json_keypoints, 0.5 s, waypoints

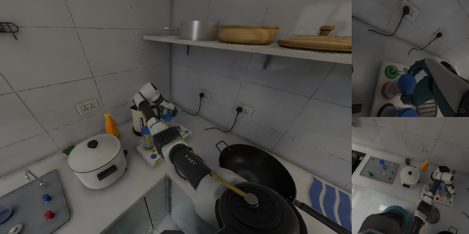R 561 -500 1005, -1 0 -100, -39 -92 0, 56, tips 15 11 125, 24 81 125, 6 81 125, -10 42 56, -22 41 51. Base. Head -45 34. Camera 74 -67 1465, 56 -59 -58, -71 -71 3
{"arm": {"points": [561.9, -500.4, 1124.8, 576.2, -465.5, 1004.8, 546.4, -534.9, 1004.9], "thumb": [14.7, 10.6, 124.7], "index": [23.8, 81.4, 125.4], "middle": [6.2, 80.9, 125.4], "ring": [-9.9, 42.2, 56.2], "little": [-21.6, 41.2, 50.8]}, "base": [0.0, 0.0, 0.000], "head": [-0.787, 0.591]}

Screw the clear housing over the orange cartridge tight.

{"arm": {"points": [561.2, -500.5, 1124.5, 543.3, -465.8, 1004.7, 577.1, -535.3, 1004.4], "thumb": [14.6, 10.7, 124.8], "index": [23.6, 83.1, 125.5], "middle": [6.2, 82.7, 125.5], "ring": [-9.8, 39.2, 61.6], "little": [-20.6, 39.3, 57.1]}, "base": [0.1, 0.0, 0.000], "head": [-0.786, 0.592]}
